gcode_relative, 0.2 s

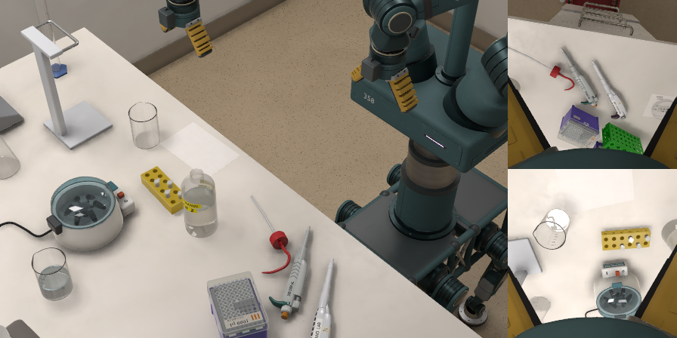R 576 -330 1229, 0 0 -100, 0 100 0, 87. L 446 130 1289, 0 0 -100, 0 100 0, 87. Camera 1452 915 2375, -45 -53 -72, -75 66 -2

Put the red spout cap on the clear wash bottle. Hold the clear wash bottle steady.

T2 G91 G1 X0.0 Y0.0 Z0.0 A0.0 B0.0 C0.0 S48.0
